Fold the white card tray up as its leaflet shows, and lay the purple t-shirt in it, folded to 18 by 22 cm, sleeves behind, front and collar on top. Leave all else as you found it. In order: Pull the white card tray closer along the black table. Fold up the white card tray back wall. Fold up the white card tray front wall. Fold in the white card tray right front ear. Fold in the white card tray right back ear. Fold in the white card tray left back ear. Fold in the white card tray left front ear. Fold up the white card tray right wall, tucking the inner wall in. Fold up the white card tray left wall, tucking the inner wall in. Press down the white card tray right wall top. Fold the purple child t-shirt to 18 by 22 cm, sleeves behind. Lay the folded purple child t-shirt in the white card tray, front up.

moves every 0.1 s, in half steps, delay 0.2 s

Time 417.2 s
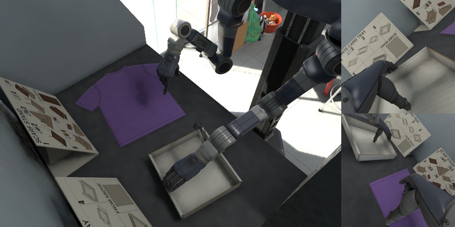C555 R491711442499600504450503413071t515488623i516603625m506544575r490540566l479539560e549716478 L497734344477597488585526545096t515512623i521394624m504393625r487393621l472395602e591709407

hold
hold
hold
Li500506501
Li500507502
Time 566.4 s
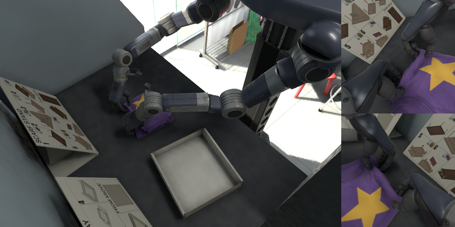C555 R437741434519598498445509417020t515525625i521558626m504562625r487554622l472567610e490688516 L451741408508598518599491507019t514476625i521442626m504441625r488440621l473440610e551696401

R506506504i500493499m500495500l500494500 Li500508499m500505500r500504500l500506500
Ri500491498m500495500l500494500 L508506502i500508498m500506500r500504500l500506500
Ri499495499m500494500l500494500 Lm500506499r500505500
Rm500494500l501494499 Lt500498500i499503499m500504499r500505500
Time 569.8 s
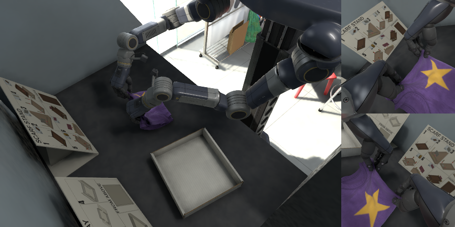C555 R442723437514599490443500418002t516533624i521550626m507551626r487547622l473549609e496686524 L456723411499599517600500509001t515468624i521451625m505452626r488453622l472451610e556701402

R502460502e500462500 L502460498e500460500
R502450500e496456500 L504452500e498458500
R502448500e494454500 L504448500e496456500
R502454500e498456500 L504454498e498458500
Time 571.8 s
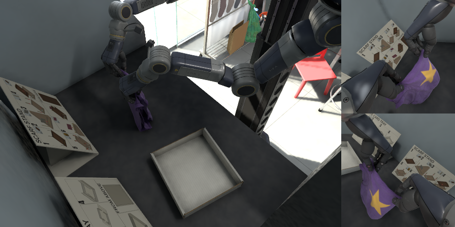C555 R441688437514599490443500418002t516533624i521550626m507551626r487547622l473549609e496651524 L456688411499599517600500509001t515468624i521451625m505452626r488453622l472451610e556666403

hold
hold
hold
hold
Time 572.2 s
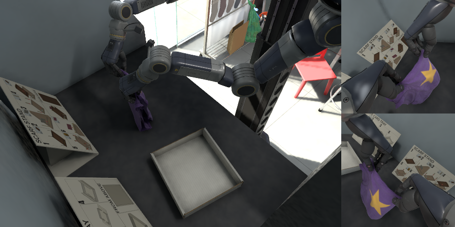C555 R442688437514599490443500418002t516533624i521550626m507551626r487547622l473549609e496651524 L456688411499599517600500509001t515468624i521451625m505452626r488453622l472451610e556666403

hold
hold
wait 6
R504494500 L504494500
R504482500e500484500 L504482500e498484498
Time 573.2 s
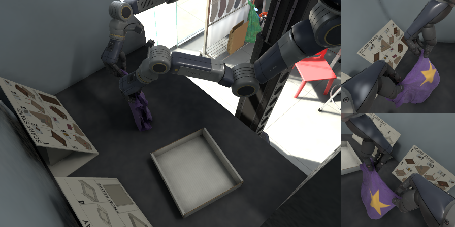C555 R442688437514599490443500418002t516533624i521550626m507551626r487547622l473549609e496651524 L456688411499599517600500509001t515468624i521451625m505452626r488453622l472451610e556666403

R502466502e500466500 L502466498e500466498
R502452502e498456500 L502452498e498456500
R504446500e496454500 L504446500e496456500
R504450500e496456500 L504450500e498458500
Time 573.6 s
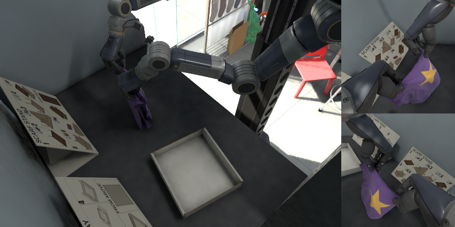C555 R441683437514599490443500418002t516533624i521550626m507551626r487547622l473549609e496648524 L456683411499599517600500509001t516468624i521451625m505452626r488453622l472451610e556662403

R502458500e498458500 L504458498e498460500
R502462500e498460500 L504462498e500460500
R502466500e502464498 L504468500e502462500
R502478502e504474498 L504480500e504470500
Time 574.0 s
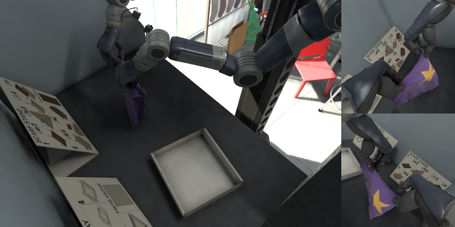C555 R442673437514599490443500418002t516533624i521550626m507551626r487547622l473549609e495638524 L456673411499599517600500509001t516468624i521451625m505452626r488453622l472451610e555653403

Re502488498
R504500500
hold
R502498500
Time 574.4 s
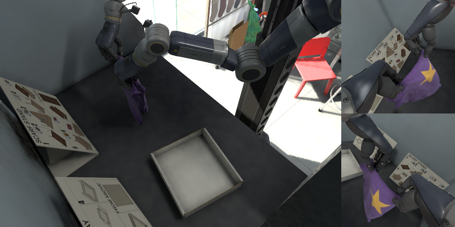C555 R442669437514599490443500418002t516533624i521550626m507551626r487547622l473549609e496632524 L456669411499599517600500509001t516468624i521451625m505452626r488453622l472451610e556647403

hold
hold
hold
hold
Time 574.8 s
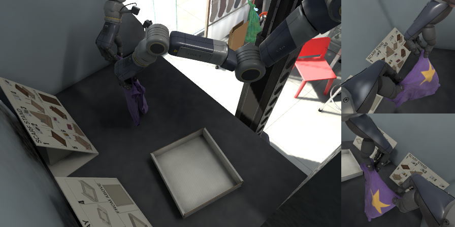C555 R441670437514599490443500418002t516533624i521550626m507551626r487547622l473549609e496633524 L456669411499599517600500509001t516468624i521451625m505452626r488453622l472451610e556647403

hold
hold
hold
hold
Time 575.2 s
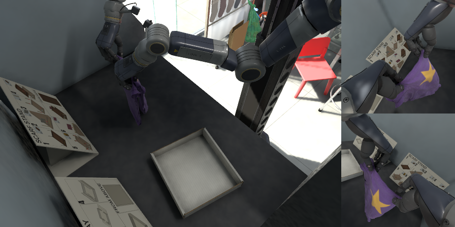C555 R442670437514599490443500418002t516533624i521550626m507551626r487547622l473549609e496633524 L456669411499599517600500509001t516468624i521451625m505452626r488453622l472451610e556647403

hold
hold
hold
hold
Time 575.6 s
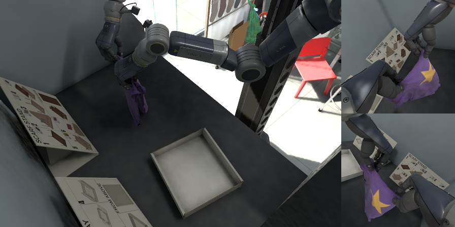C555 R442670437514599490443500418002t516533624i521550626m507551626r487547622l473549609e496632524 L456669411499599517600500509001t516468624i521451625m505452626r488453622l472451610e556647403

hold
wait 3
R504492500 L504494498
R504480500e498482500 L504482498e498484500
R502464500e498466500 L504464500e498466500
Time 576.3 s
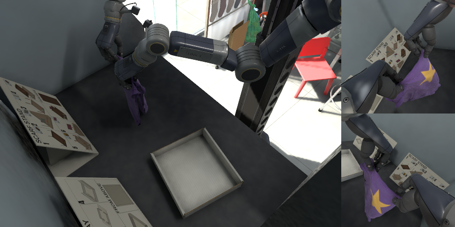C555 R442670437514599490443500418002t516533624i521550626m507551626r487547622l473549609e496632524 L456669411499599517600500509001t516468624i521451625m505452626r488453622l472451610e556647403

R502452502e498456500 L504452500e498456500
R504446502e496454500 L504448500e496456500
R504452500e496458500 L504454500e496458498
R502460500e498460500 L504460498e498460498
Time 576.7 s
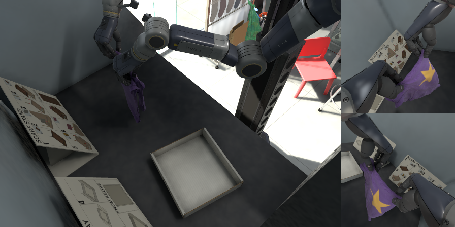C555 R441663437514599490443500418002t516533624i521550626m507551626r487547622l473549609e495626524 L456662411499599517600500509001t516468624i521451625m505452626r488453622l472451610e556641403

R502466500e500462498 L504466498e502462500
R502476500e504470498 L504478498e504466500
Re502486498
L504500500
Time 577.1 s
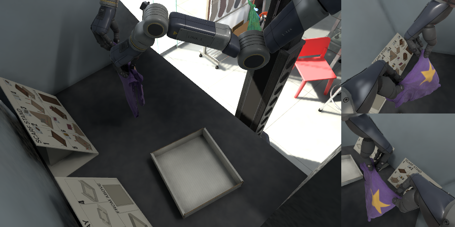C555 R442653437514599490443500418002t516533624i521550626m507551626r487547622l473549609e495617524 L456653411499599517600500509001t516468624i521451625m505452626r488453622l472451610e555632403

hold
hold
hold
hold
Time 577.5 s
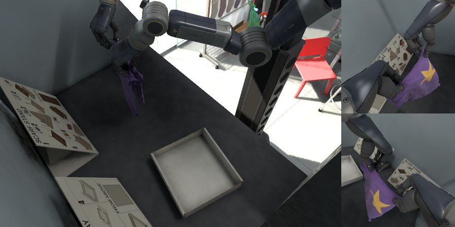C555 R441653437514599490443500418002t516533624i521550626m507551626r487547622l473549609e496616524 L456652411499599517600500509001t516468624i521451625m505452626r488453622l472451610e556630403

hold
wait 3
Re504512492
Re513530479
Re517540469
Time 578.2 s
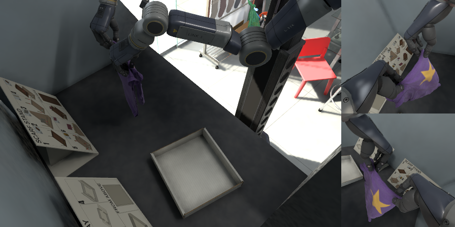C555 R441652437514599490443500418002t516533624i521550626m507551626r487547622l473549609e496615524 L456652411499599517600500509001t516468624i521451625m505452626r488453622l472451610e556630403

Re517540465
R506498500e517536467 L506498498
R522496501e518520487 L522496499
R540494500e522510505 L540496498
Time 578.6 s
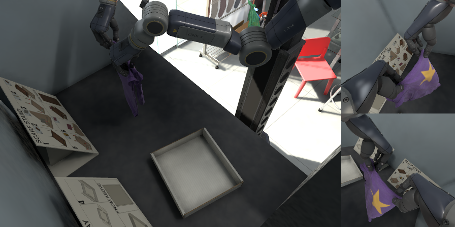C555 R442653437514598490443500418002t516533624i521550626m507551626r487547622l473549609e499623518 L456652411499599517600500509001t516468624i521451625m505452626r488453622l472451610e556630403

R548494500 L550496500
R552494500 L552494500
R552496500500500500500 L552494498
R550496498 L550496498500500500500
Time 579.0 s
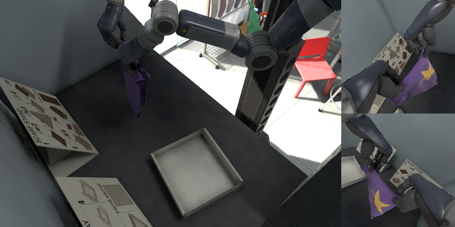C555 R449652437514599490443500418002t516533624i521550626m507551626r487547622l473549609e505627517 L464652411499599517600500509001t516468624i521451625m505452626r488453622l472451610e561634403

R548496498 L548498498
R550496500 L548498498
R550496500 L548496500
R550496500 L550496500
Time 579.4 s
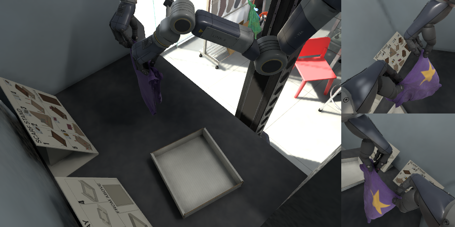C555 R460651436514599490443500418002t516533624i521550626m507551626r487547622l473549609e513631517 L474651410498599517600500509001t516468624i521451625m505452626r488453622l472451610e569638402

R552496500 L550496500
R550496500 L550496498
R548496498 L548496498
R548496498 L548496498
